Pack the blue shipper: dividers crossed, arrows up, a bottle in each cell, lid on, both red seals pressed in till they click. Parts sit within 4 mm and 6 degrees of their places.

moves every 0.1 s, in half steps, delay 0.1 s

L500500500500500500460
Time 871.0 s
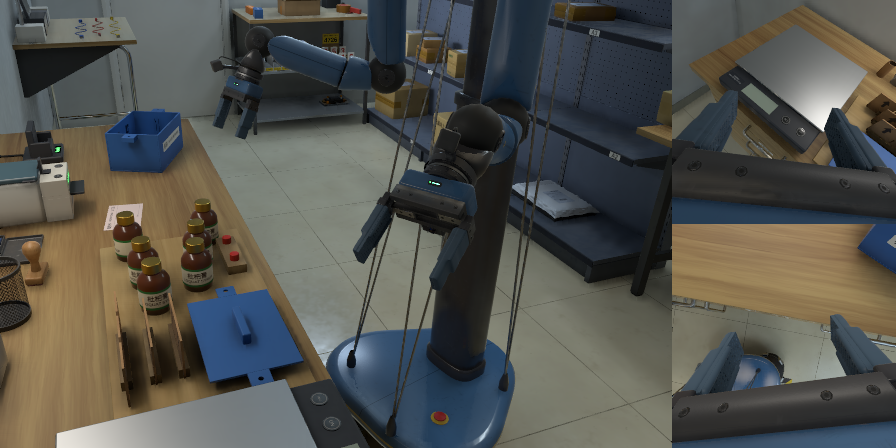C527 R436624617466589471434499575094e534588629 L522596407452552429417500556094e580585520

R504502499502498499500 L503498498499500498460
R512506496502496496500 L508498494499500496460
R526514489505494494500 L516496489499502491460
R542524483509490489500 L526492482496504483460
R560534478513486484500 L539488473495504475467
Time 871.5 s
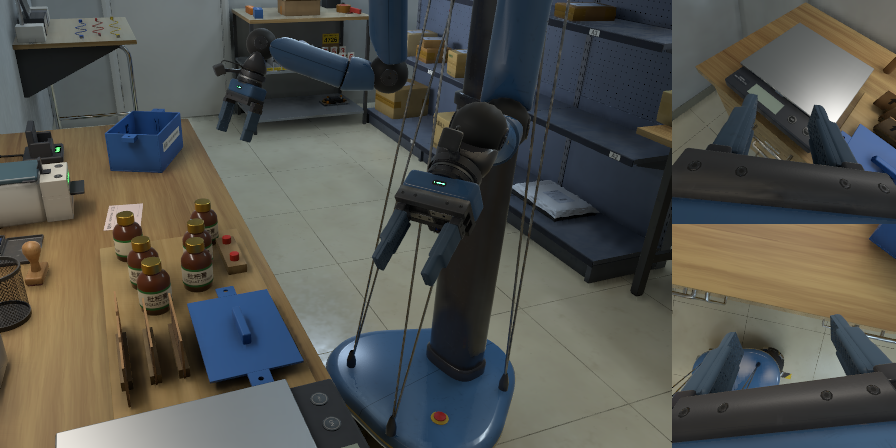C527 R440626616471592473431499572094e536587630 L524595405454553429418505557048e580585519

R578546475516480481500 L551486465493506469500
R594558478521476481500 L564486458491510460500
R606566485524474478500 L575484453492514450500
R609574495525474480500 L583480452495518440500
R606584505524476486500 L590480454501522431500
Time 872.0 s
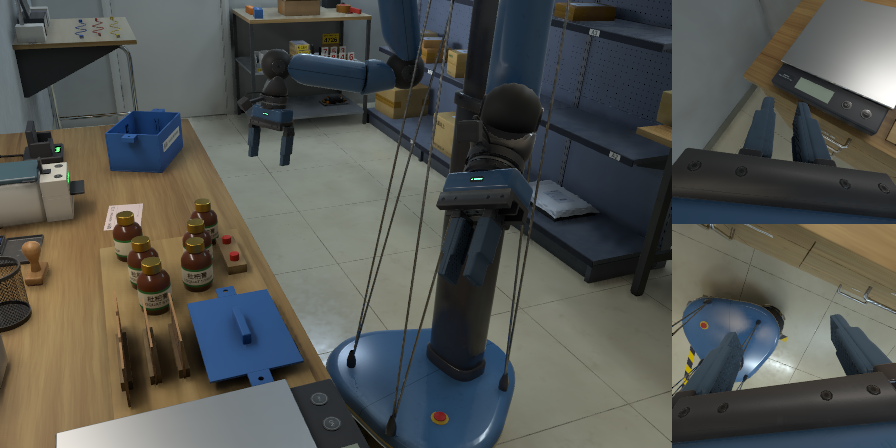C527 R465642611492599487417501556094e546586634 L541591394469563429433538563022e579582510

R596592511519478492500 L592478458506528428500
R585598517512480496500 L591478463513534428500
R577604517506484501500 L588476473520538427500
R572608513499488506500 L584474478525542431500
R571608511495490506500 L583470483531544437500
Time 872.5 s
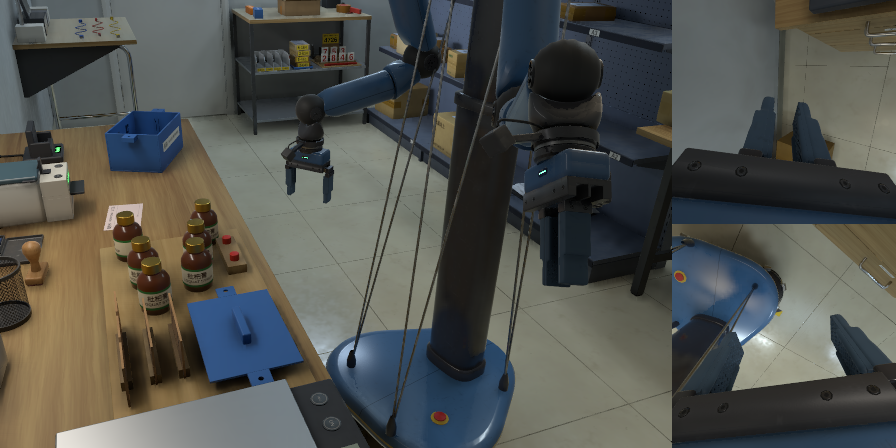C527 R489669614498600500408498540094e558581644 L566585385499582443491557582022e579572492

R572604513492490506500 L582468489536542443500
R576600515490490507500 L578466492538540449500
R579592518492490506500 L577464495538538457500
R570574520494490502500 L569466501535534466500
R559554522496490501500 L560472502529526475500
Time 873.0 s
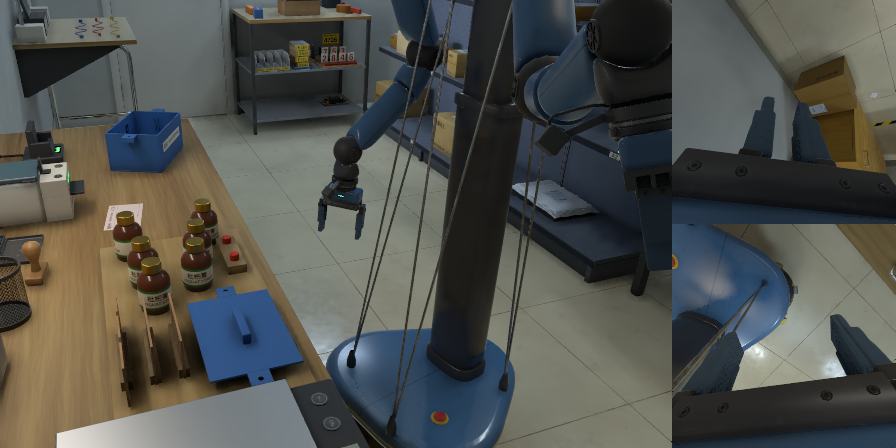C527 R510697619493600493405496531094e560579650 L588577382523592469544518588022e581557474

R543536519498490501500 L543480502520518484500
R528522512500494500500 L527486501513510491500
R513512505 L514492500507504495500
R504504502 L504498499502502496500
R500500500500498500500 L500500500
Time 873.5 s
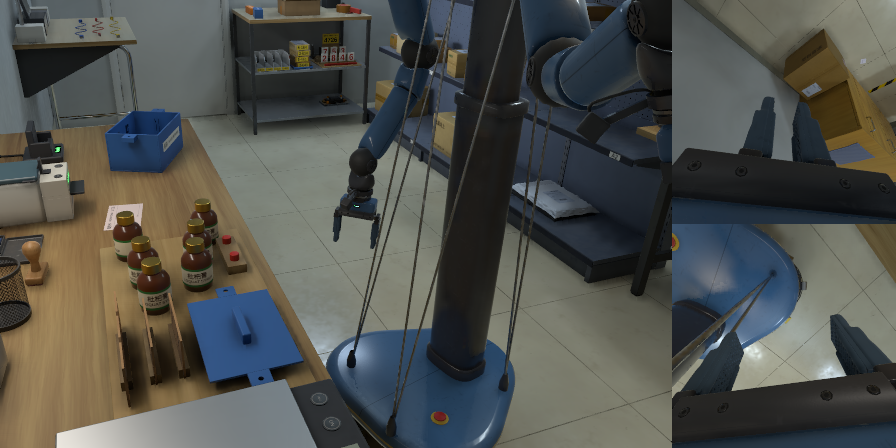C527 R518704622493599491403496526094e557579654 L597573382531593479556500583022e584549468

L498500501500500500500
hold
hold
R500502500 L500502500
R500514500e506514488 L500512500e500514500
R500528500e508530490 L500528500e500530500
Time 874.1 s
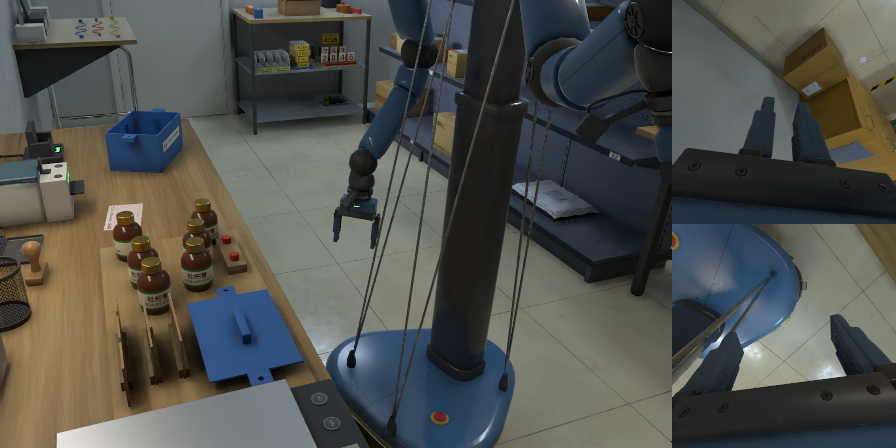C527 R518704622493599491403496525094e557579654 L597573382531593479556500583022e584549468

R500538500e502540496 L500540500e500542500
R500548500e495544496 L500548500e499544503
R500548500e494546495 L500548500e499544503
R499544498e495542496 L500546500e501542502
R500538500e500540500 L500538500e500540500
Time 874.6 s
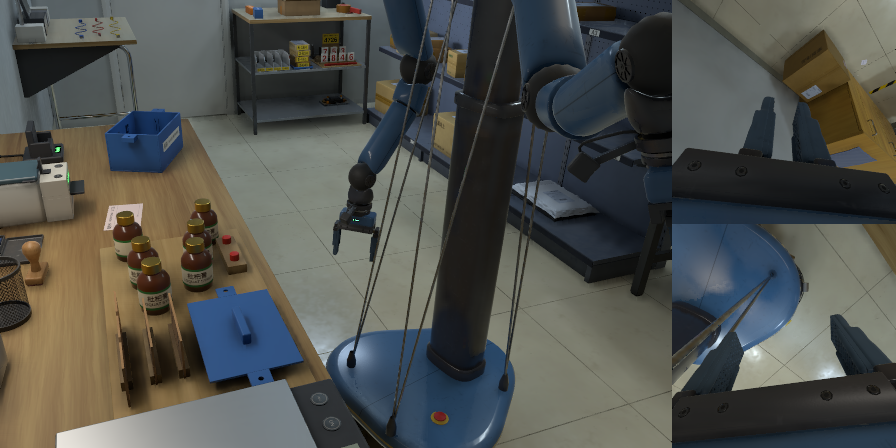C527 R518716622493599491403496525094e557590652 L597584382531593479556500583022e584560469

R500536500e503540501 L498536501e500540500
R501538502e503540501 L500536500e500540500
R501542502e499542498 L500542500e500542500
R500540500e500540500 L500540500e500540500
R500538500e500540500 L500538500e500540500
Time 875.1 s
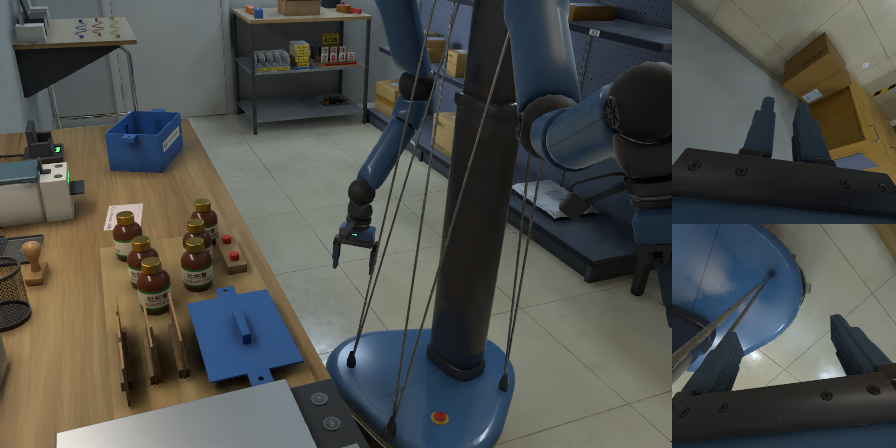C527 R518727623493599491403496525094e557601652 L597595382531593479556500583022e584571469

R500538500e500540500 L500538500e500540500
R500538500e500540500 L500538500e500540500
R500534500e504538502 L500534500e500538500
R500524500e509532506 L500522500e501532497
Re506516505 L500508500
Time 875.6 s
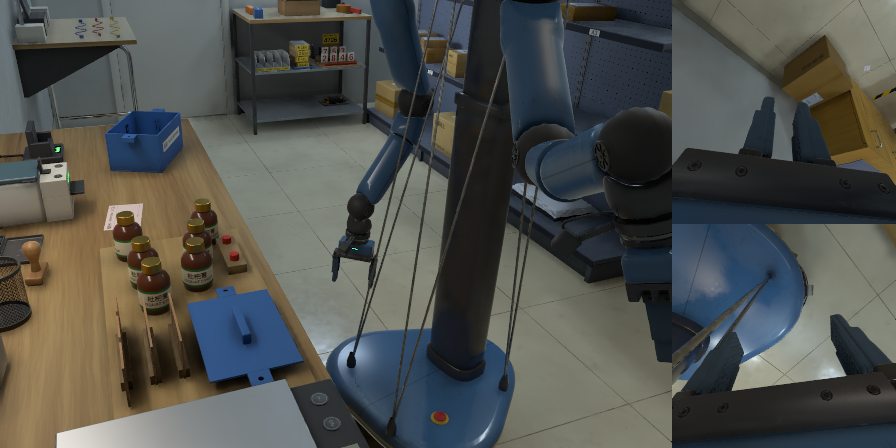C527 R518737622493599491403496525094e557611652 L597606382531593479556500583022e584582468

hold
hold
hold
hold
B500500499
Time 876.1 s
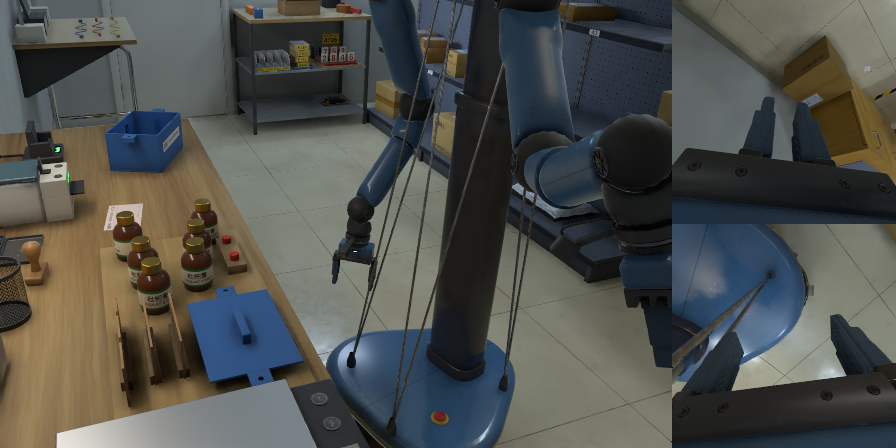C527 R518739622493599491403496525094e558613653 L597607382531593479556500583022e584584468

B503497493
B508492481
B513485467
B518480455
B522475445
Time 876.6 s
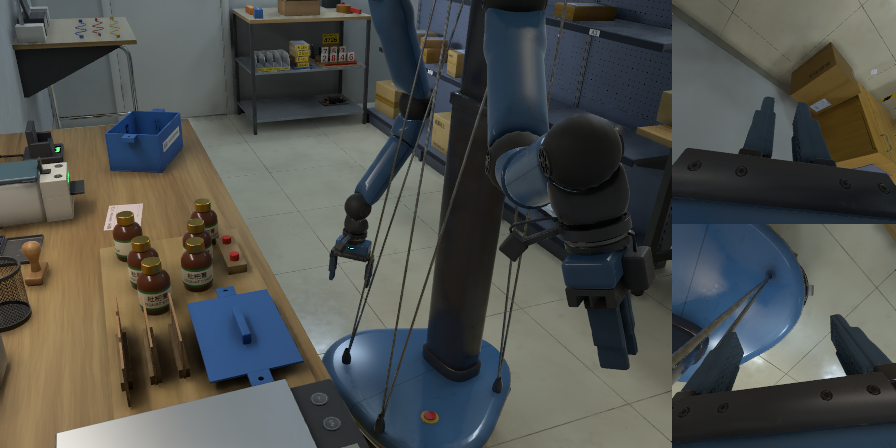C527 R515738628492599492405495532094e557613655 L576607382529593477562500578022e572584469

B525471436
B526468430
B527467427
B527467427
B526468429
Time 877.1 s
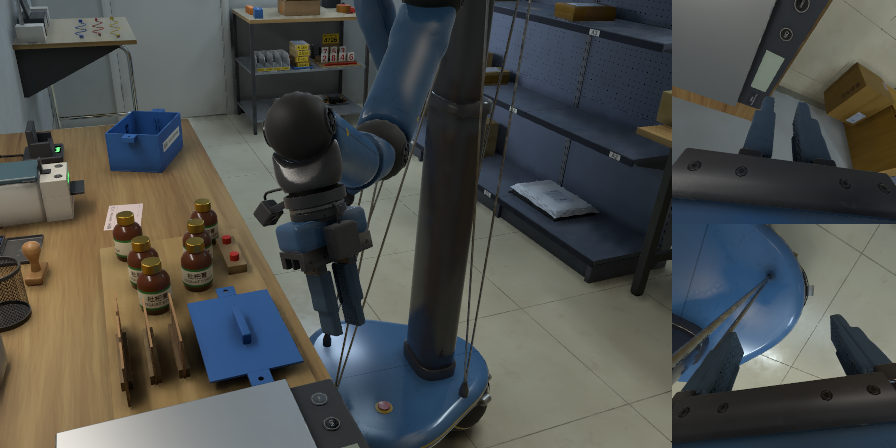C527 R503739648491599494417496555094e551613663 L499607396523593470580500560022e520584479

B524469432
B522473439
B519478449
R502498499500500500500 B515483460
R503498498 B511488473
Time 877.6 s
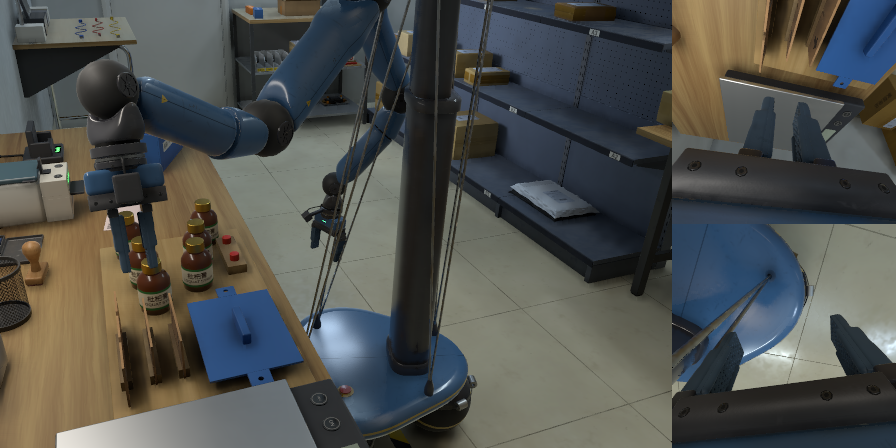C527 R498739669490599496431496573094e548613673 L436607425515593466592500540022e474584502

B506494486
hold
hold
hold
hold
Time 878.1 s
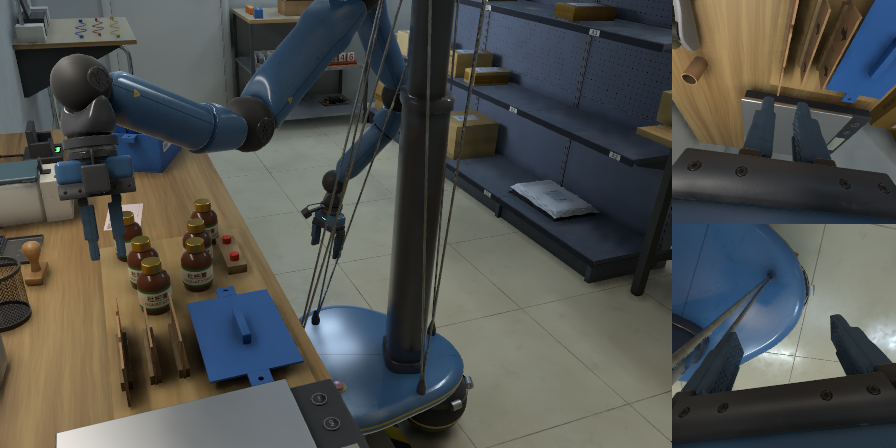C527 R498739672490599496434496575094e548613675 L427607430514593465593500537022e465584508

hold
L498500504
L496510508
L493524515
L488542525
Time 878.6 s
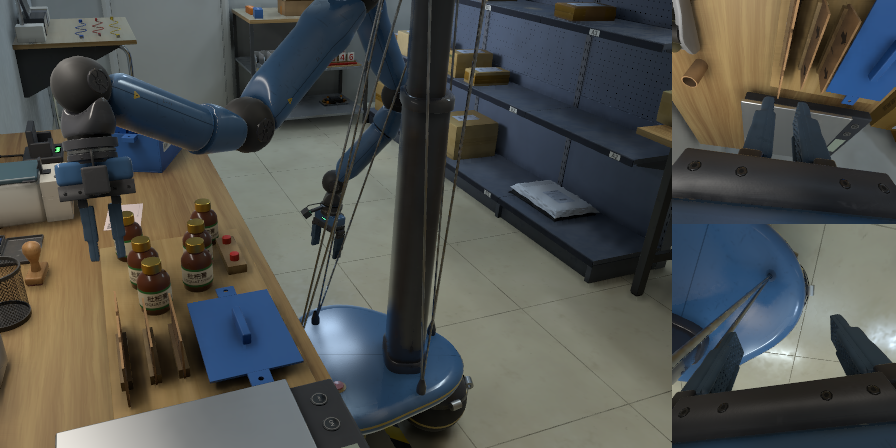C527 R498739673490599496434496575094e548613675 L426609431514593465593500536022e465584509

L482552534
L483546531
L489530520500502500500
L497514509
L499504503
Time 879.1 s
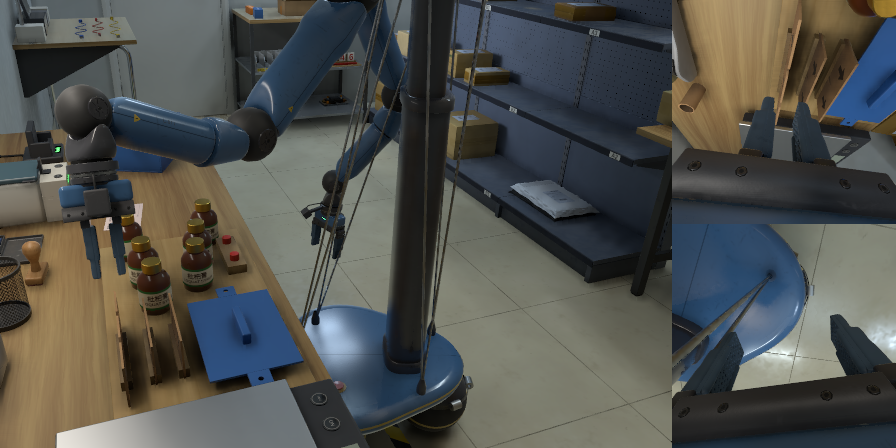C527 R498739673490599496434496575094e548613675 L423619438514593465593500536022e465590515

hold
hold
hold
hold
L503512493
L507530485
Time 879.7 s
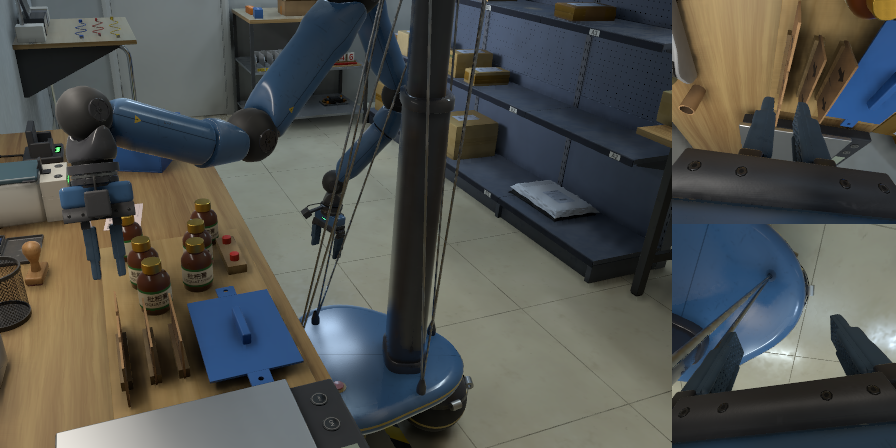C527 R498739673490599496434496575094e548613675 L423620438513593465593500536022e465591515

L512550475500498500500
L514562468
L512560472
L508550477
L507534485
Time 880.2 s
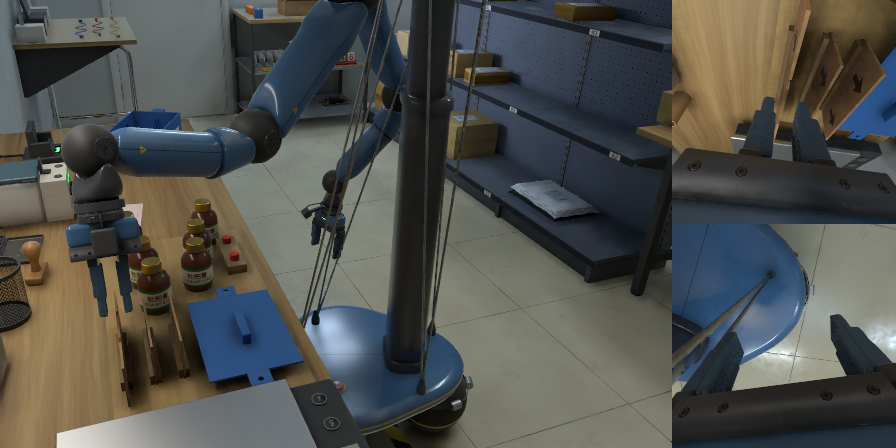C527 R498739672490599496434496575094e548613675 L426633432514593466593500537022e467591513

L504522492
hold
L499502498
hold
L500500500500500500478
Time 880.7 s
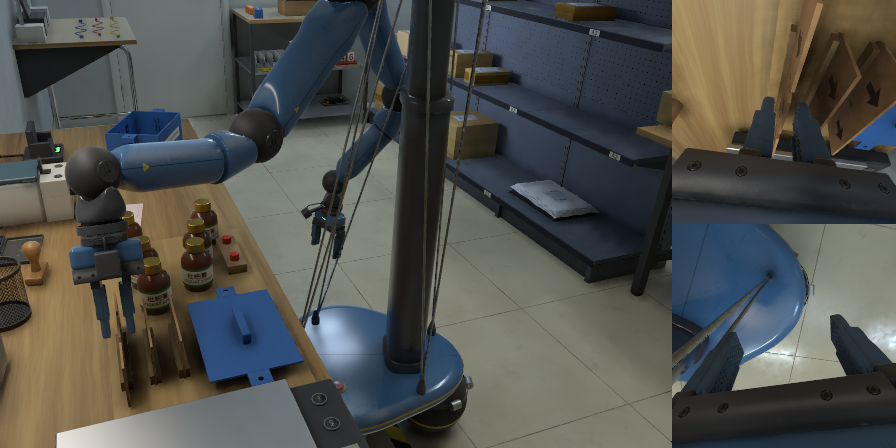C527 R498739673490599496434496575094e548613675 L426639429514593465593500537022e468590512

hold
hold
hold
hold
hold
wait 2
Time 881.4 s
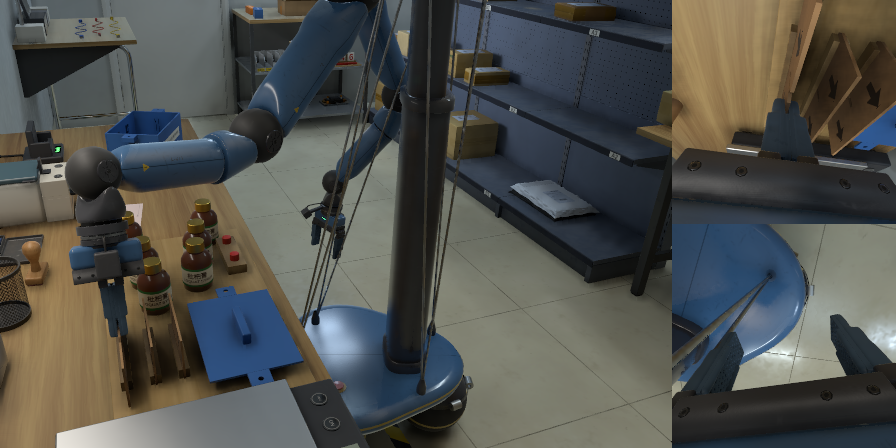C527 R498739673490599496434496575094e548613675 L426639429514593465593500537002e468590512

hold
hold
L502498499
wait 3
L500486500
L500466500
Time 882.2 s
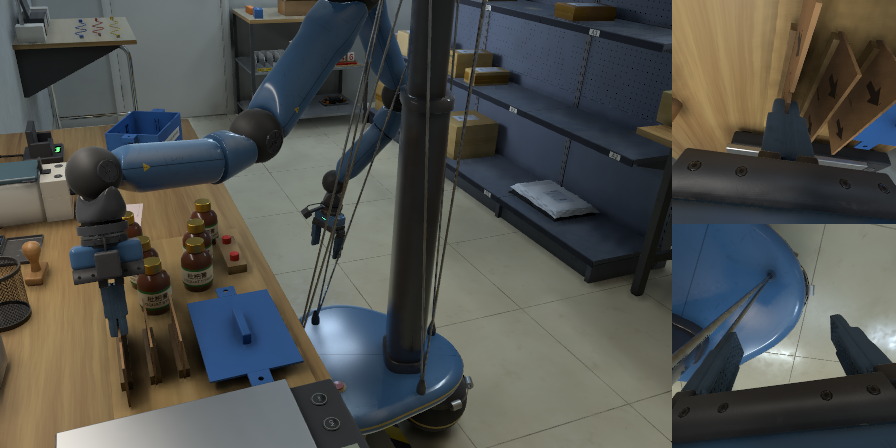C527 R498739673490599496434496575094e548613675 L427638429514593465593500537002e468590512

L500438500
L499412503
L496394508500504500500
L487392516500508500500
L469418536500516500500
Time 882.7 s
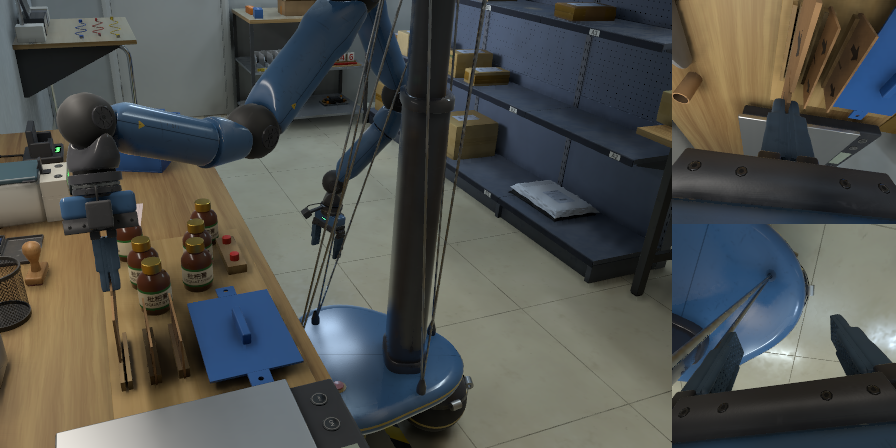C527 R498739673490599496434496575094e548613675 L426617430512593465594501534002e466588511

L452454558501526497500
L435484582501538497500
L424496597500548500500
L421500606500552500500
L422502612500554500500
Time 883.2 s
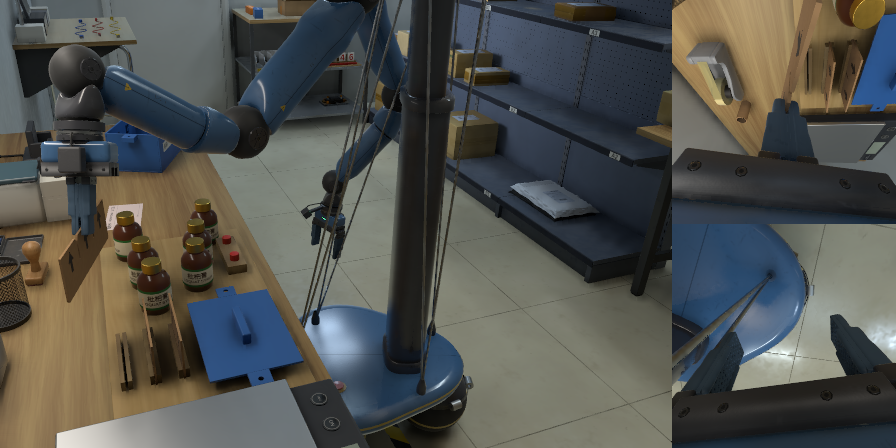C527 R498739673490599496434496575094e548613675 L409608450501592462600500501002e461591519

L427502616503554501500
L430500620503554501500
L434500619500556500500
L437500619500558500500
L441500622502556499500
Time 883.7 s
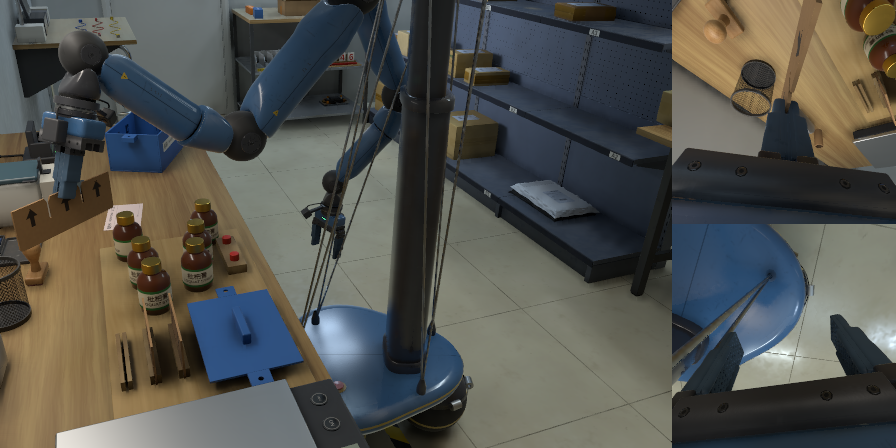C527 R498739673490599496434496575094e548613675 L390608483482593467587499451002e458598534

L445498621502556499500
L448498621501556502500
L452498624501556502500
L456498623500556500500
L461498622502556499500
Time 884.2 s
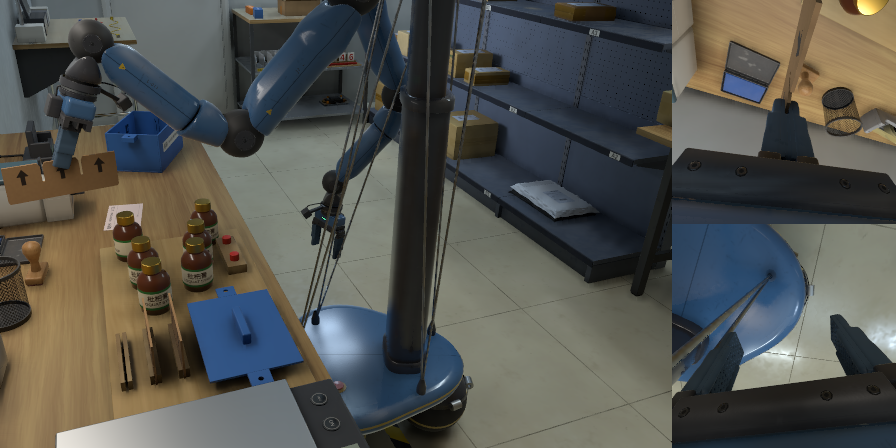C527 R498739673490599496434496575094e548613675 L375607517468593481549499413002e455601547

L466496623503556501500
L469496624501556502500
L475496625500556500500
L477496625500558500500
L482496625502558499500
